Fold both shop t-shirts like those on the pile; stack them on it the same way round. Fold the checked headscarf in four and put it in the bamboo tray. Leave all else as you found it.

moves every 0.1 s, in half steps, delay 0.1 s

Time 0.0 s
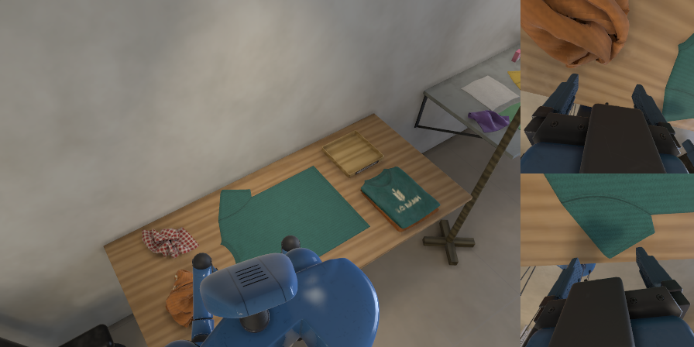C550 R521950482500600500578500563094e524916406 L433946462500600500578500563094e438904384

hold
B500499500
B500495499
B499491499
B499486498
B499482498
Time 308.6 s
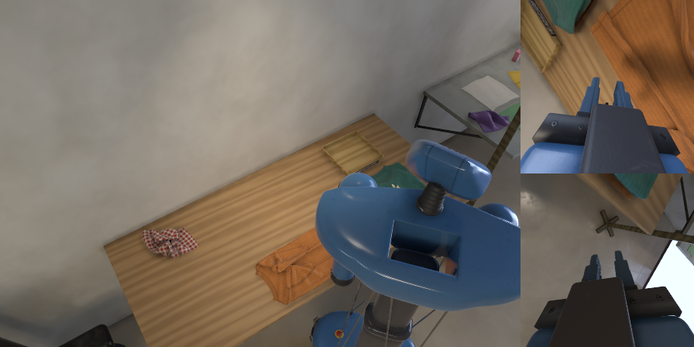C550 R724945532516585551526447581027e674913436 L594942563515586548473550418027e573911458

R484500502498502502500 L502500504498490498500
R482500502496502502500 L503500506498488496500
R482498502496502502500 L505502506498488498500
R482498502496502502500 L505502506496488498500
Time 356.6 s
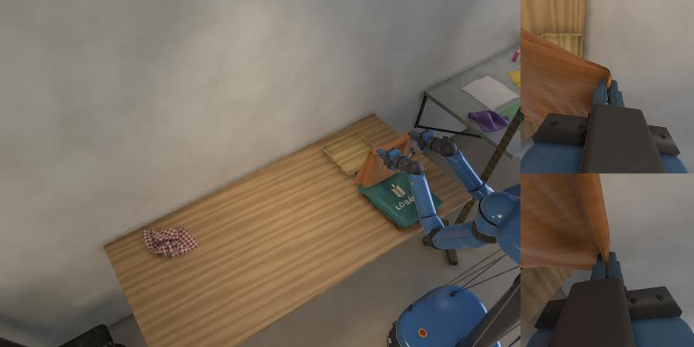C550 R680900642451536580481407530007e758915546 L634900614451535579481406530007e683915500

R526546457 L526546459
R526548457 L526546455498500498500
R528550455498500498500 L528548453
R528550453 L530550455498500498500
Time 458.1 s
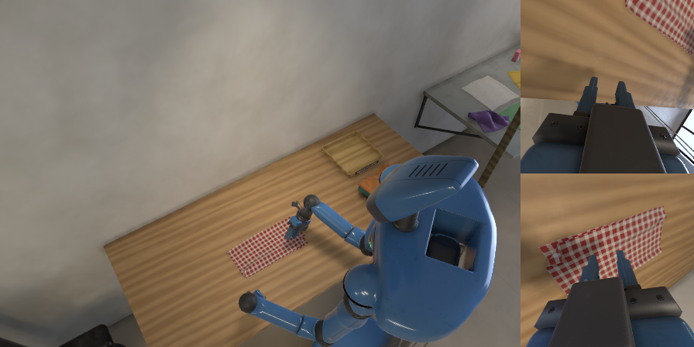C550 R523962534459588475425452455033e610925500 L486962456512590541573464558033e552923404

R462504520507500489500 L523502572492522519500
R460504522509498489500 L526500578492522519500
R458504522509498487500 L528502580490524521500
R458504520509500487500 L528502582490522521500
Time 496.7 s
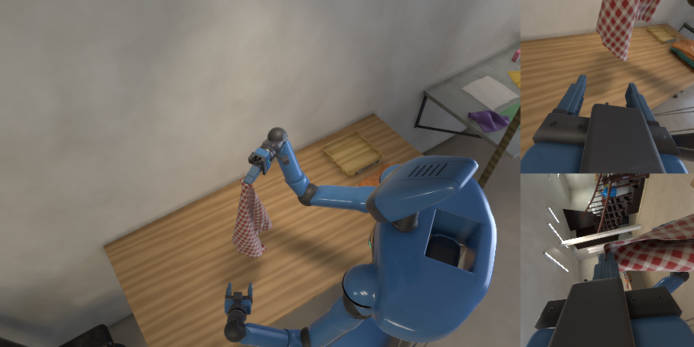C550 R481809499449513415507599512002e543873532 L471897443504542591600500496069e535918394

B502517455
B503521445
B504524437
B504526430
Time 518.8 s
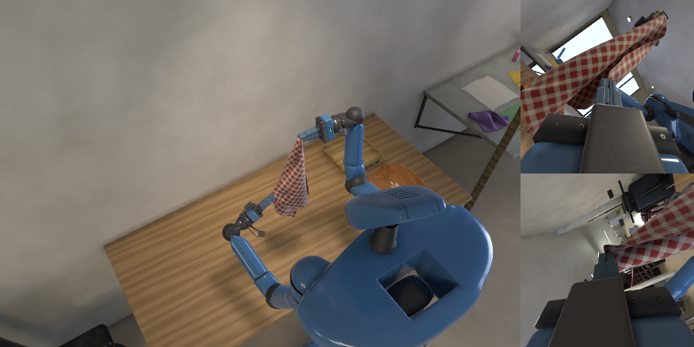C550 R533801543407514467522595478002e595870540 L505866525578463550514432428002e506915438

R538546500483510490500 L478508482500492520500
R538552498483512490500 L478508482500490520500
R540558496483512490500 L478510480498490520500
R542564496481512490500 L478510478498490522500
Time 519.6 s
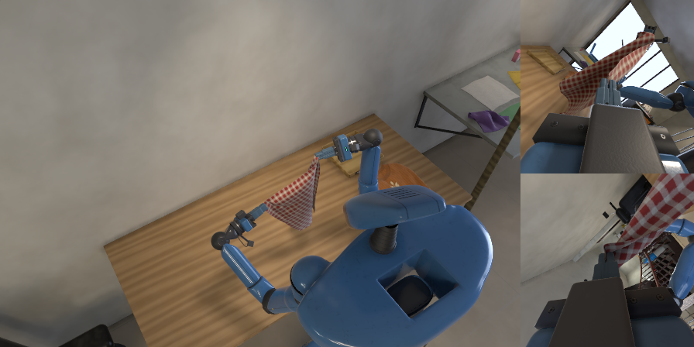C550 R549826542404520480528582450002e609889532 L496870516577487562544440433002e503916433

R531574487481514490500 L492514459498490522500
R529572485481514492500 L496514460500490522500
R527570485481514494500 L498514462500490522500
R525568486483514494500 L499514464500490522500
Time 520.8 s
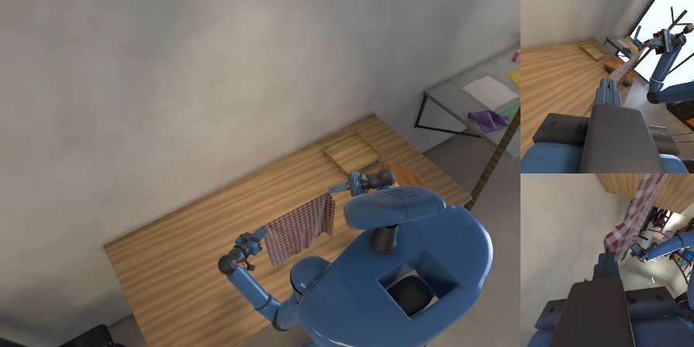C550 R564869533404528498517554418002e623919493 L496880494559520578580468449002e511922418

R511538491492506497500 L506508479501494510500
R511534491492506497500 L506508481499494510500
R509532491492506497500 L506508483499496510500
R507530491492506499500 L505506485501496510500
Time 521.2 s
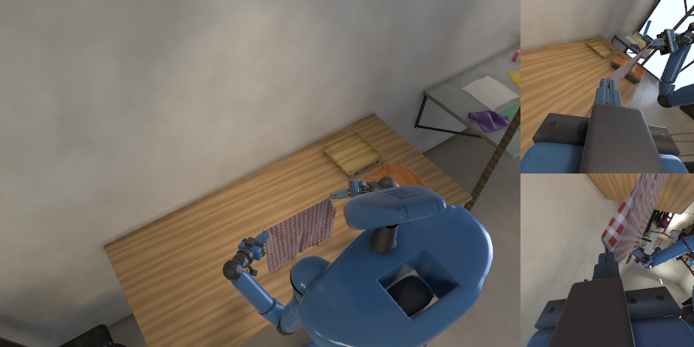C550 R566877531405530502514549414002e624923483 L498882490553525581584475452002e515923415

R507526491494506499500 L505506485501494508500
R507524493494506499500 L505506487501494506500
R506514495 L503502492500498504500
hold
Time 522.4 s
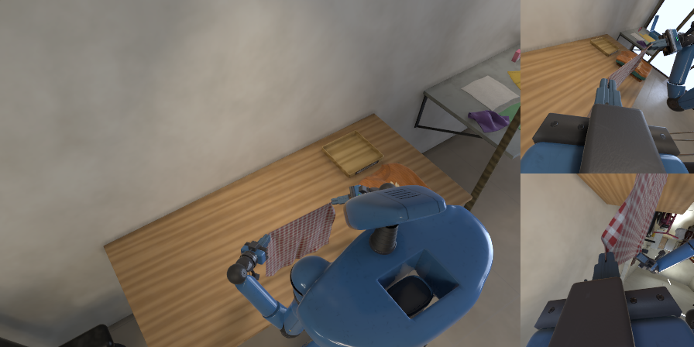C550 R568883529405531504511544411002e624924474 L499883487549527583587480455002e519924412

hold
hold
hold
hold
hold
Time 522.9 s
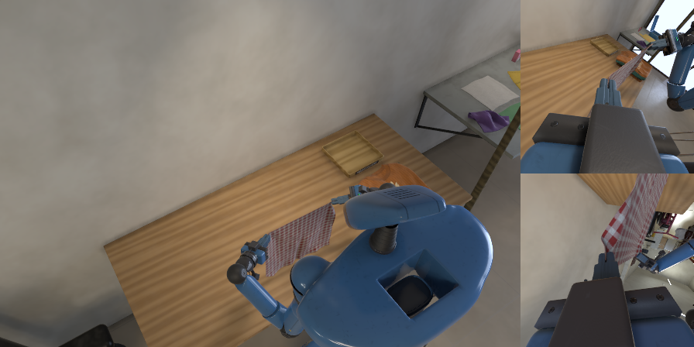C550 R568883529405531504511544411002e624924474 L499883487549527583587480455002e519924412

R500508502 L498508500500498502500
R500516504498502498500 L498516502498498502500
R498518504498504498500 L496520504
R498518504498504498500 L496520504498498500500
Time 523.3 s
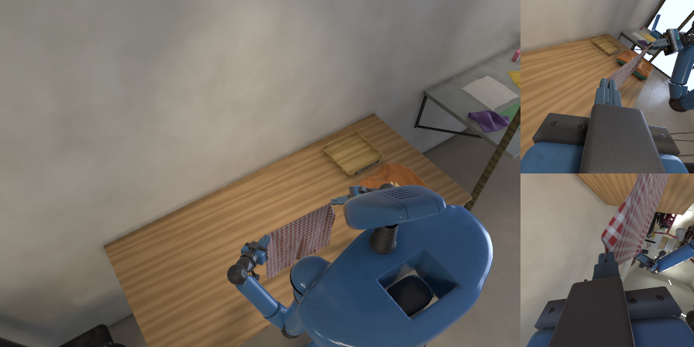C550 R567885530405532504511544411002e624925473 L499885487549528583587480455002e520924412

R497520506 L494520505498496502500
R497522506498502498500 L495520507
R495522509498504498500 L495520509498498500500
R495520511498504498500 L493520511498496500500
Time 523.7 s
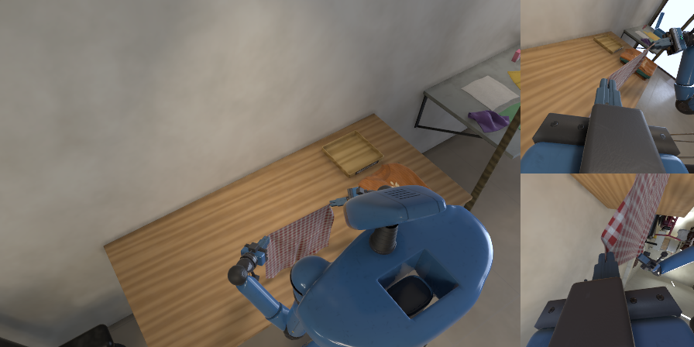C550 R567890531406533506509542410002e624925470 L498889489547529583588481457002e523925411

R493518513498504496500 L489518513498496502500
R492516517496504496500 L489516515496498502500
R488514521496502496500 L486516519496498502500
R485514528498504496500 L482514526496498502500
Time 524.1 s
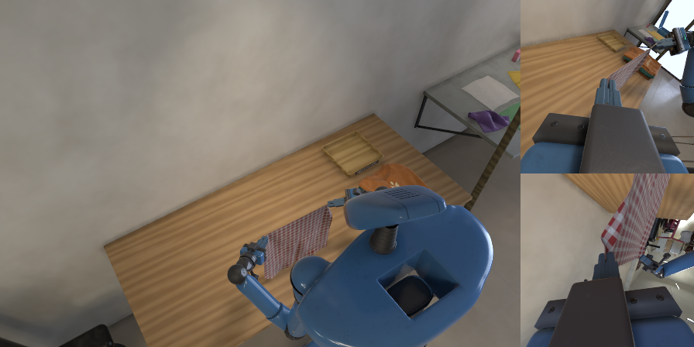C550 R564894534407536508508540408002e624925470 L496894492545532583589480459002e523924411

R481512534496504496500 L479514532496498502500
R478512538496504496500 L477512536496496502500
R476512543495504494500 L474512541494496503500
R474514545495504494500 L472514545494496503500
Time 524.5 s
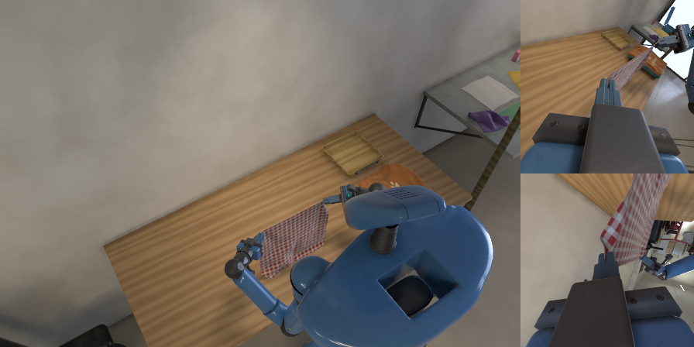C550 R560897541408539509507537407002e623924474 L492897499544535583590481460002e519924414

R472518547495506494500 L470518547496496504500
R472520547495506494500 L470520547496498504500
R473524549497504494500 L470526547494498503500
R473532549497504494500 L470532547492496503500
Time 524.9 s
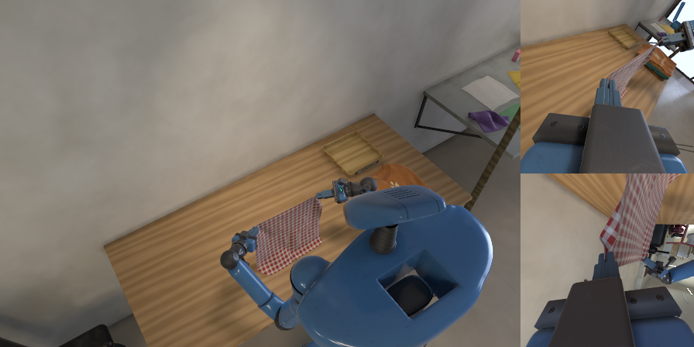C550 R554901551410543510505533406002e620923482 L485901509542539582591481462002e514922420

R473538549497504492500 L470538547492496505500
R472542547497506492500 L468542547492496505500
R470546547497506492500 L470546547492496505500
R472548547497504492500 L470548545494496505500
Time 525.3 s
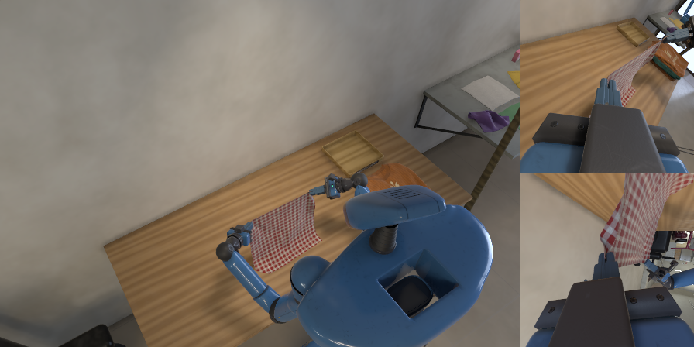C550 R548909562413548512505531405002e617921488 L479909520540544580592481465002e509920426

R474548545497504494500 L472548543494496503500
R476546543497504494500 L474546541494496503500
R478544540497504494500 L474544539494496505500
R478544538500504496500 L475544537496496504500
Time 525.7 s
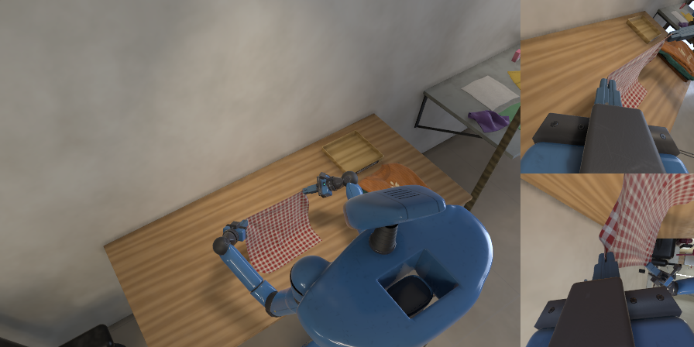C550 R541920572416552513504529404002e614918494 L472920530537549579593482468002e506917431

R479542534500506496500 L479542534496496504500
R481540532 L481542532496496504500
R483538530500504496500 L481538530
R485538528500504496500 L482536526498496502500
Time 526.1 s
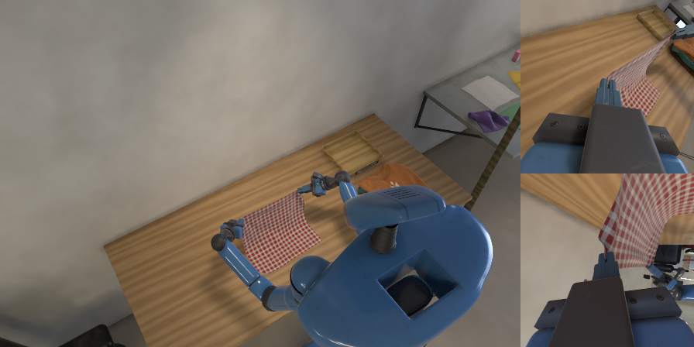C550 R536929580418555514502528404002e611916499 L468929538534552578594484470002e503915436

R486534525 L484534524496496502500
R488532521500502498500 L486532521
R488528519500502496500 L486528521498498502500
R488526519500502496500 L488528517498498502500
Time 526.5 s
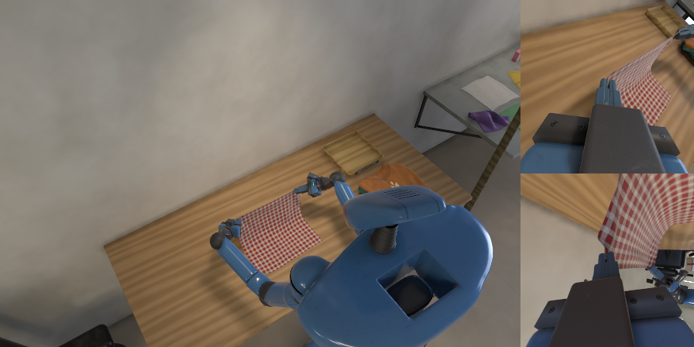C550 R533937586419557516501527404002e609914503 L464937544532554578595484472002e500912440

R490526519500504498500 L490526517498498502500
R492524517 L489524515498498502500
R493524515500502498500 L489522515498498502500
R493520513 L491520513498498502500
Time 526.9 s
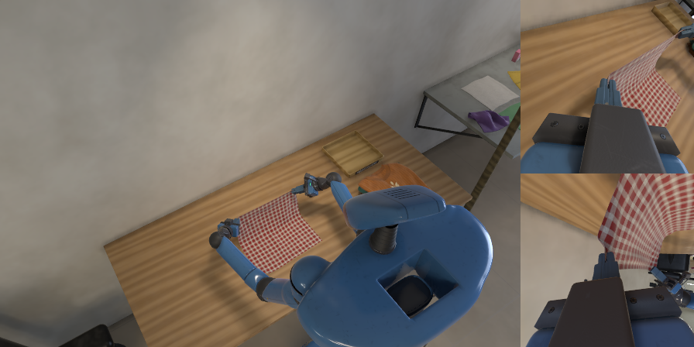C550 R530943590421558517500527404002e607912506 L461943547531555578595485473002e498909443

R495512507 L497514506
hold
hold
R502498500
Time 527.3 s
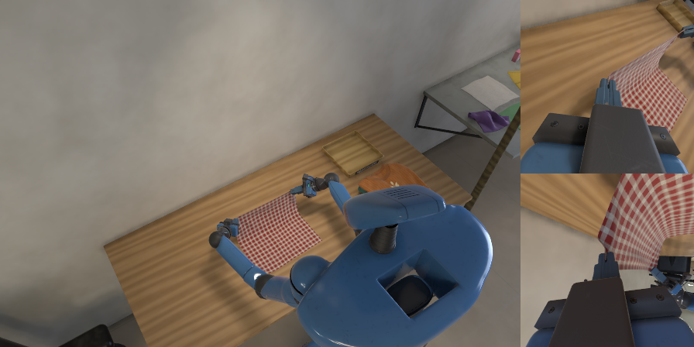C550 R529947592421559517499527404002e606910508 L460946549530556577595486474002e497908445

hold
hold
hold
R505500491502500498500 L503500494500502504500
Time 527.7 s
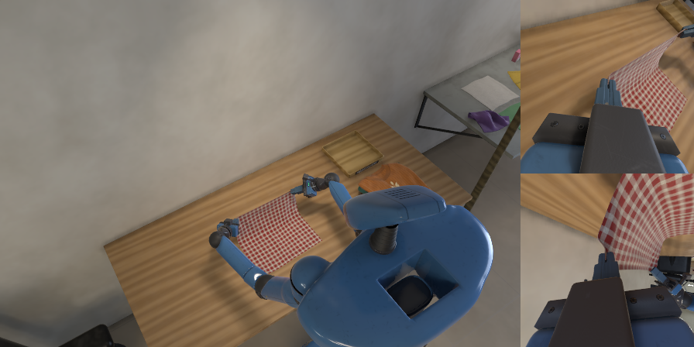C550 R529946592421559517499527404002e606910508 L460946549530556577595486474002e497908445

R509502485506500497500 L509502485503506508500
R510506481508498497500 L510504481503506510500
R512504481506496497500 L512506479501506510500
R512506479506496495500 L512506481501508512500
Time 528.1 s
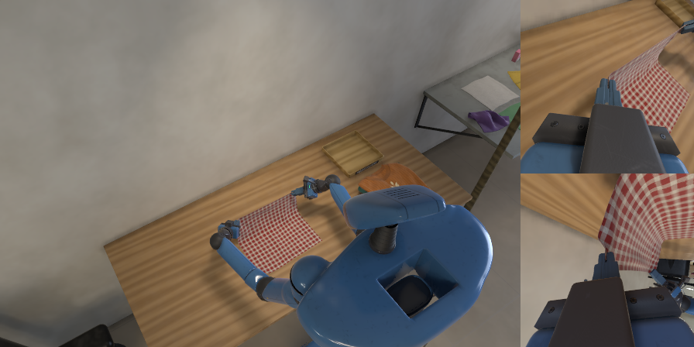C550 R531947589422560519501531405002e607913504 L462947547529556577595490471002e499910443

R512508481508496495500 L514506481503510512500
R514510479510496495500 L514508479503510514500
R516510474510496497500 L516510474504510516500
R515510472510496495500 L515508472504512516500
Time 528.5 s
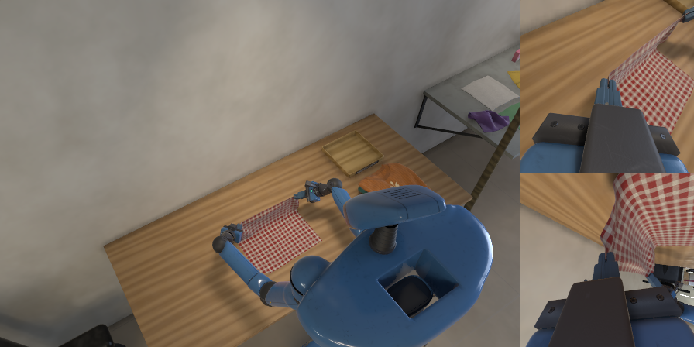C550 R534949584424561520505537407002e610917497 L465949542529558576593501463002e503914437

R517512472512494495500 L517510470504514518500
R517514470514494495500 L519512470504514520500
R519516470515494492500 L519516468504514520500
R519516470515494491500 L521516468504516522500
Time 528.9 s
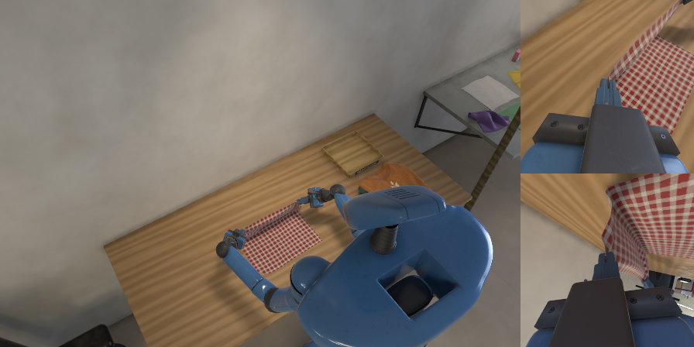C550 R537952579425562523509544411002e612919492 L469951536528560575589514456002e506917434

R519518468515492492500 L521516466504518524500
R519520468515492492500 L519518466504518526500
R519520470515492491500 L519522468504518526500
R517522472517492488500 L519524468504520526500
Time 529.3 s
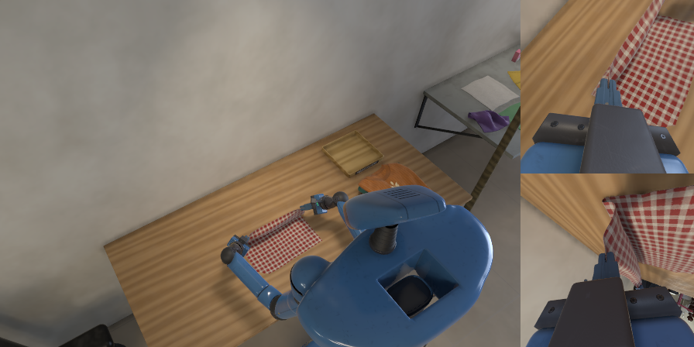C550 R542956572428564526517553417002e616922483 L473955529527563573578530445002e512920427

R517524472517490488500 L519524468502520526500
R517524472515490491500 L519524468502520526500
R517526472515492491500 L519524468504520526500
R518524474517492488500 L517526468504520526500
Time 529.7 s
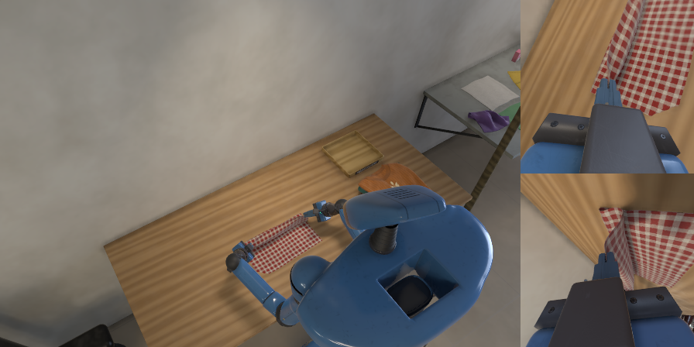C550 R546961566431566529528561426002e619924475 L477960522525566571561546436002e517922422

R518522474515490489500 L517526470504520526500
R516522476513490489500 L517524472504520526500
R514522479513490489500 L515522472502518524500
R514520479513490489500 L515522472502518522500
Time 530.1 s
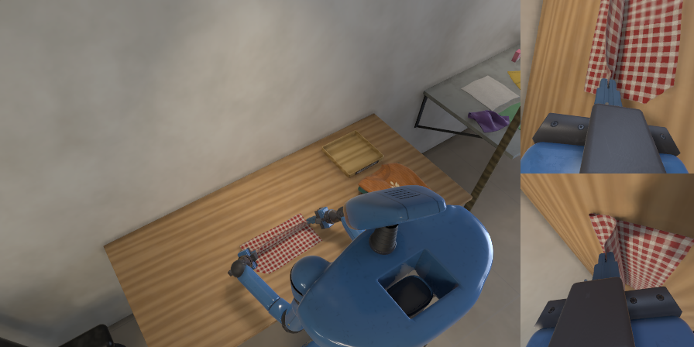C550 R549966560435568532538566436002e621925469 L481966515523568570540558430002e523924416

R512520481513492491500 L514522475502516520500
R512520481511492491500 L512522477502514518500
R512518481509494491500 L512518479502514518500
R512516483509494491500 L512518481504514516500
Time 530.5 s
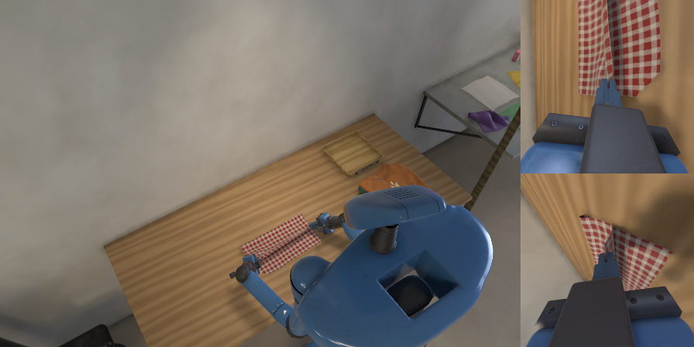C550 R553971555438571535548569446002e624925462 L485972509520571568520565426002e528925411

R512518483509494493500 L510518481503514514500
R510518483507494493500 L508518483501512512500
R511516485505494493500 L507514485501510512500
R511514487506496495500 L509514485501508512500
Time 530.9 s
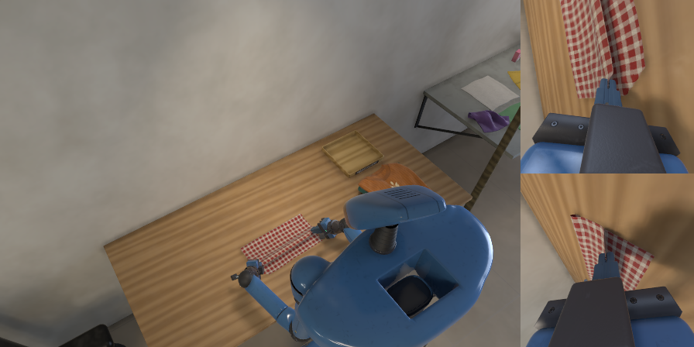C550 R555975552440571536553569452002e626925459 L487975505520571567507567426002e530925408

R509514487506496495500 L507512485503508510500
R509514487506496495500 L507512487503508510500
R509512489506496495500 L505512489501508508500
R505508493 L503506494
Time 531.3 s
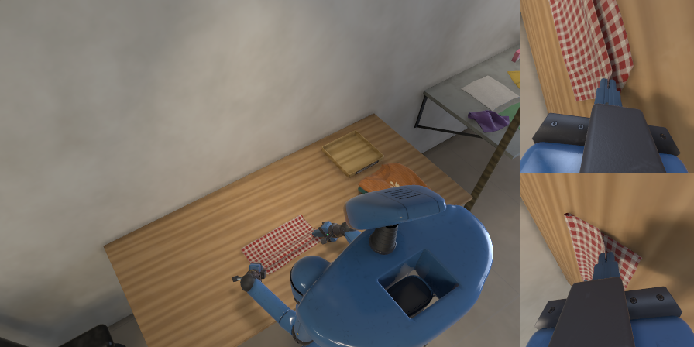C550 R557978549441572537557569456002e627925457 L488978503519572567497569427002e532925406

hold
L500500498500500502500
hold
hold
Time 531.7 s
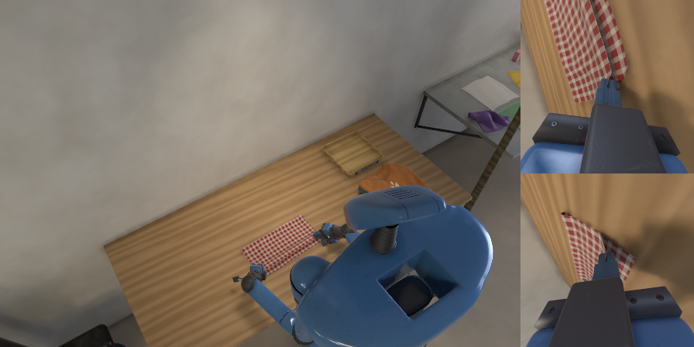C550 R557979548442572537559569458002e628925456 L489979502519572567494569428002e533925405

hold
R502500498502500500500 L500500498
R503502494 L502502496500502502500
R505504491502498498500 L505504491
R507504491502496498500 L505504489500502502500
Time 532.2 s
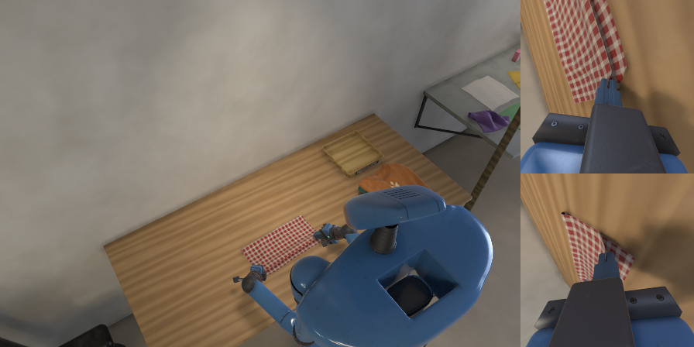C550 R557979547442572538559570458002e628925455 L489979501519572567493569428002e533925405

R507502491 L505504489500502502500
R505502491502498500500 L503502492500502502500
L502502496500502502500
hold
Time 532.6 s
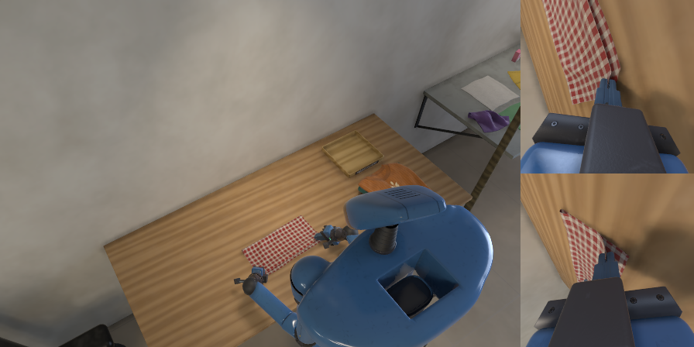C550 R559980545441572537560569461002e629925453 L490980499519572567491569428002e534925404

hold
hold
R502500500500500500510 L500498500500500500510
R502500500500500500505 L500498498500500500506
R500500500502500498508 L500498498500500502508
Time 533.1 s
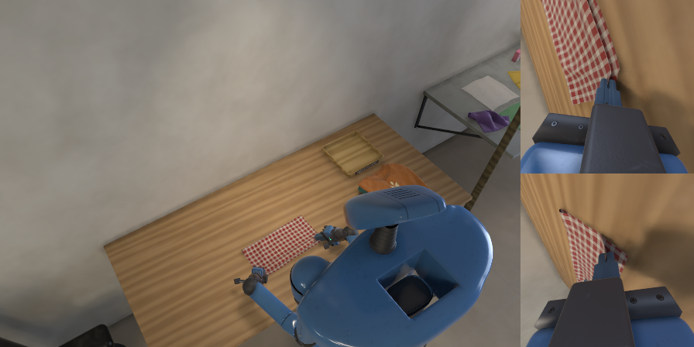C550 R559980545441572537560570461002e629925453 L490980499519572567491569428002e534925404

R500498500
R500498500500500500500 L500500500500500500500
hold
R500500500500500500504 L500500500500500500504
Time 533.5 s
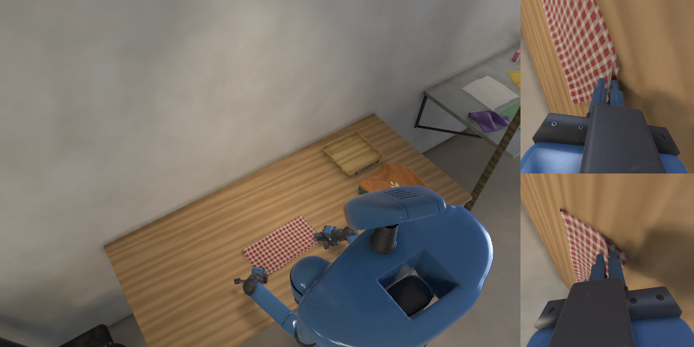C550 R559980545442572538561569461010e629925453 L490980499518572567490569428010e535925403

hold
R502498498 L500498498
R504498498 L499498494
R508498495500500500504 L499498492500500500504
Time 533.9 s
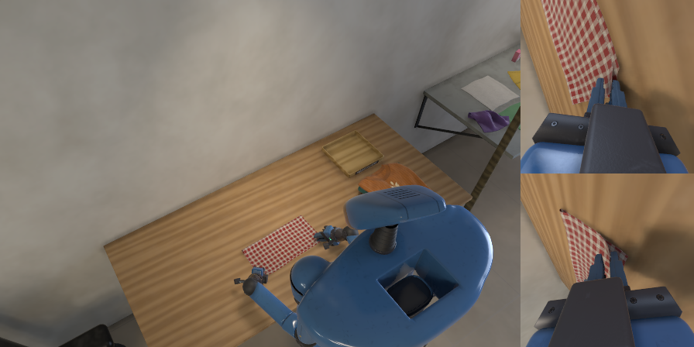C550 R559980545442572538561569461014e629925453 L490980499518572567490569428014e535925403

R511498493 L497498488
R515498491 L494496482
R519496488 L494496480
R519494486500500500505 L494494478500500500505
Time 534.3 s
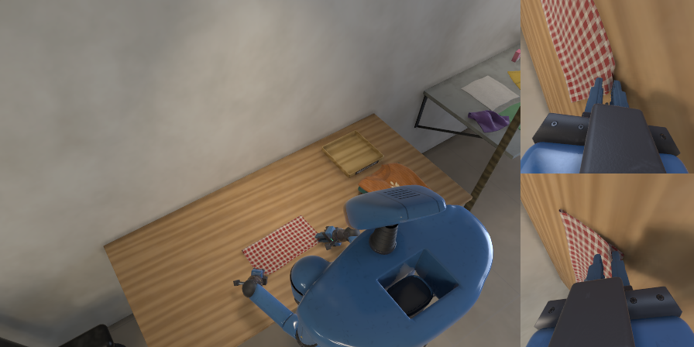C550 R561980544442572538561569461018e630924451 L489980496518572567490569428018e536925402

R519492486 L494492476
R521488486500500500503 L494488476500500500503
R517484490500500498500 L494484480498500500500
R513482493499496494505 L497480486494502503505
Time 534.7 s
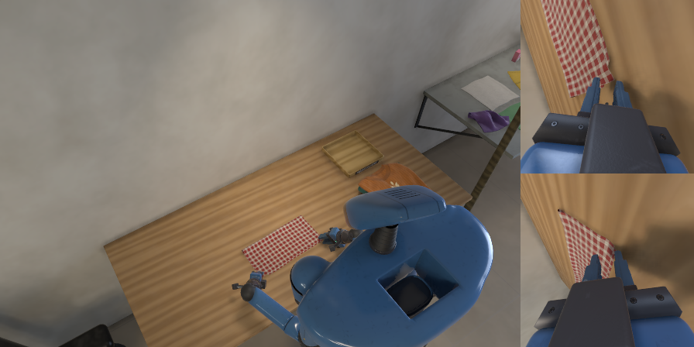C550 R566978541442572538561569461026e631924446 L488978491518572567490569428026e538925401

R510476495499492488500 L497478490490502505500
R506472497500490484505 L497474494486504505505
R502468500500488482500 L500468496485504508500
R502464498498486480505 L500462498485504508505
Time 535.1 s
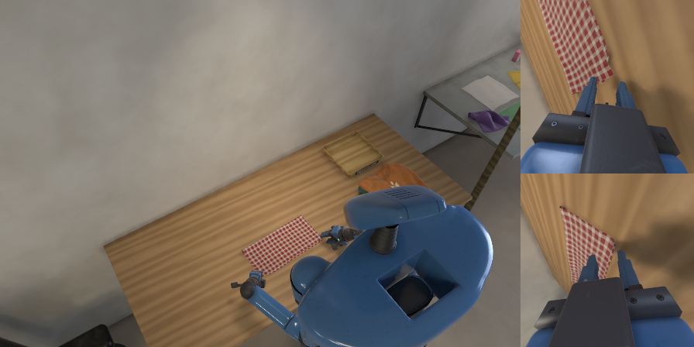C550 R568973539446576535568564464036e632924446 L487973489517577562487564424036e538925401

R502458498498486480500 L500458498485504508500
R502458500500488482500 L500458500487504507500
R502474500501492488500 L500472500492504505500
R500490500500498496500
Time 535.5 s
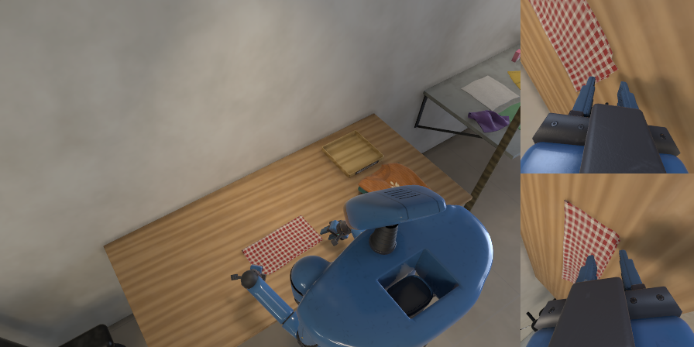C550 R568964539454584530580553472041e630924451 L487964488514584552481554418041e536925402

hold
hold
hold
hold
R500502500
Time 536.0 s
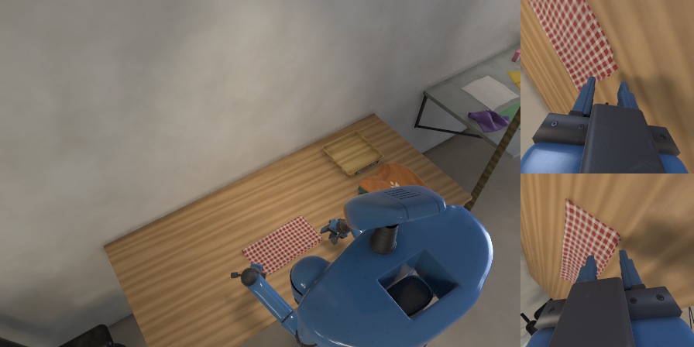C550 R568963539456585529581552472041e630925451 L487963488514585551480553418041e535925403

R498502500 L498500502
hold
hold
hold
B500502497
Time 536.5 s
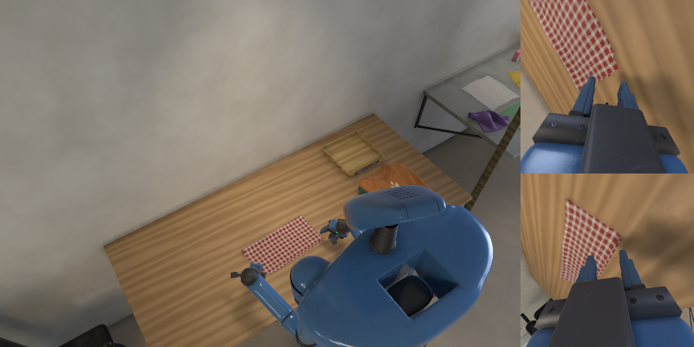C550 R568963539456585529581552472041e630925451 L487963489514585551480553418041e535925403

B499506488
B497513475
B495520462
B495527451
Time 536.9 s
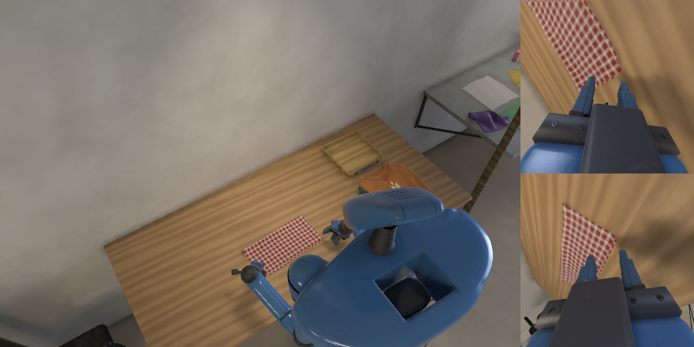C550 R573964537458585532578552466041e628925445 L489963493517585550474553419041e530925403

B494532442
B494536435
B493538429
R500500502 B493540426
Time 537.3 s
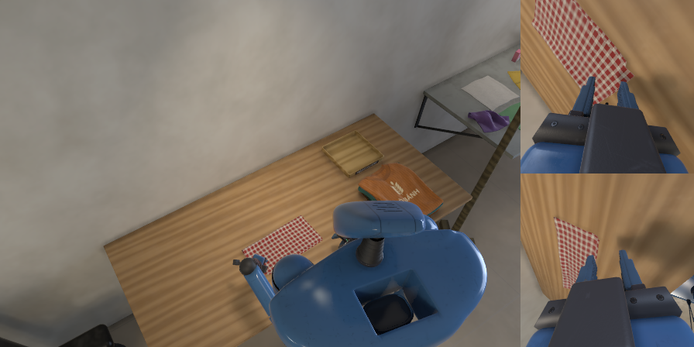C550 R583963529464585539572552454041e623925432 L492963499526585546461553425041e520925404

B493540425
B494539428
B494537432
B494533438
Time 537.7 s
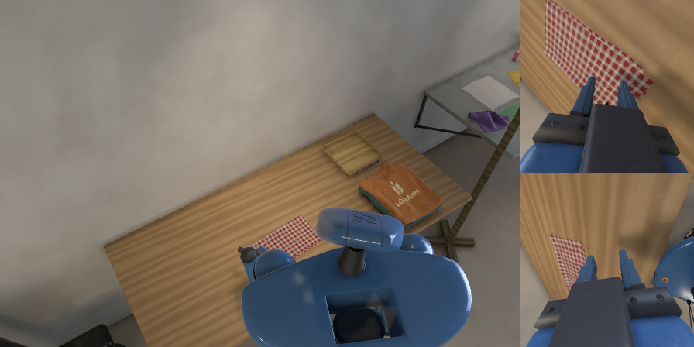C550 R595963517473585546560552439041e612925413 L499963508535585539445553435041e506925409

B495528447
B496522458
B497516469
B498509482
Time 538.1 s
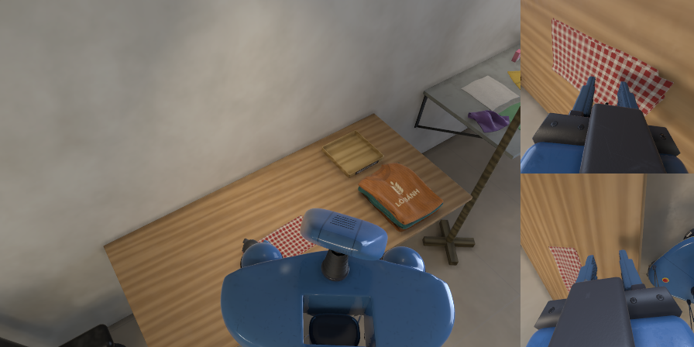C550 R601963507481585550550552431041e601925401 L505963513541585534436553444041e496925415

hold
hold
hold
hold
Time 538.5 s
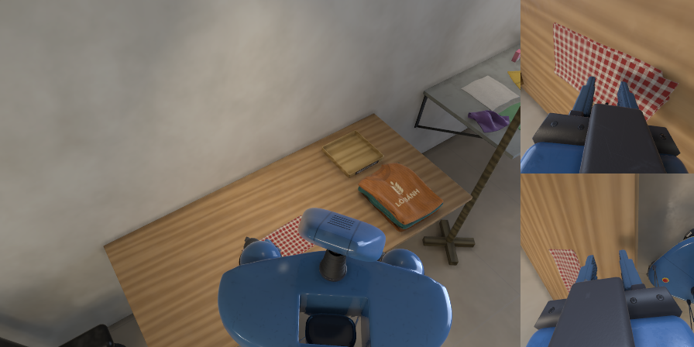C550 R602963506482585550548552430041e599925399 L506963513542585533435553446041e494925416

hold
R488498501500496498500 L496500504
R480500500498492496500 L497500510498500502500
R478500500497490494500 L499500512496502504500
